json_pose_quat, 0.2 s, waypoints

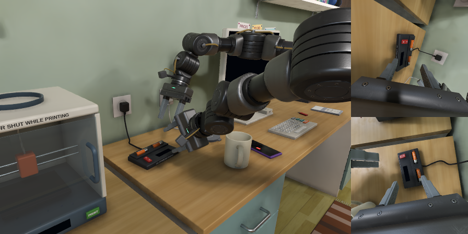R 706 -266 896, 28 37 -88, 80 -60 0, 60. L 683 -137 869, 60 -56 -57, 42 -39 82, 60. Camera 638 565 1183, 5 -95 -32, -100 -6 2
{"right": {"position": [0.706, -0.266, 0.896], "rotation": [0.108, -0.869, -0.432, -0.215], "gripper": 0.060}, "left": {"position": [0.683, -0.137, 0.869], "rotation": [0.423, 0.813, 0.355, 0.186], "gripper": 0.060}}

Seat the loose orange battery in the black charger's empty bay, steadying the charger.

{"done": true}
